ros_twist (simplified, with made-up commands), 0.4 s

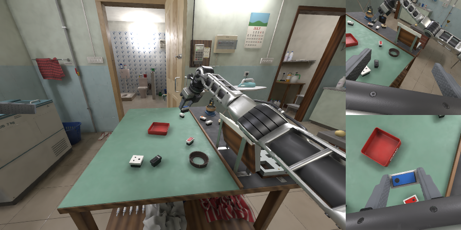R 716 -192 206, 52 22 -83, 39 -92 0, 49. L 348 215 334, 35 -91 -22, -92 -37 10, 110. Base. Camera 131 -17 408, 91 -17 -39, -18 -98 0

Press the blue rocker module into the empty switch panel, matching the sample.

right_twist: {linear: {x: -0.019, y: -0.269, z: 0.000}, angular: {x: 0.01, y: 0.00, z: -0.31}}
right_gripper: {position: 0.039}
left_twist: {linear: {x: 0.000, y: 0.000, z: 0.000}, angular: {x: 0.00, y: 0.00, z: 0.00}}
left_gripper: {position: 0.110}
cmd_vel: {linear: {x: 0.000, y: 0.000}, angular: {z: 0.000}}
